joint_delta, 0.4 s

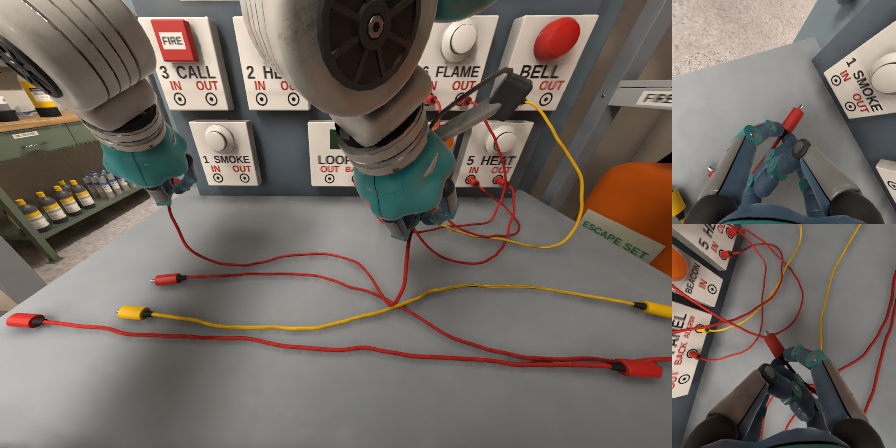R joints 102 19 -102 110 75 -98 -30, 400 -101 112, 46 -48 -75, -61 43 -66, 0, tips 0 24 79, 9 0 123, 0 -5 96, -9 0 123. L joints 111 45 -127 120 54 -67 -51, 488 252 110, 57 33 -75, 74 20 65, 0, tips 0 -23 79, 10 0 124, 0 6 96, -6 0 124. Torso joints 469. Base. Head 0 32. Camera 166 0 244, 85 0 -53, 0 -100 0

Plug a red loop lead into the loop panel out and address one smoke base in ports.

R523384515327459565286500t500499504i494500497m500494490r505500497 L425558513414391622309500t500500504i490500495m500506490r509500495 B500500500
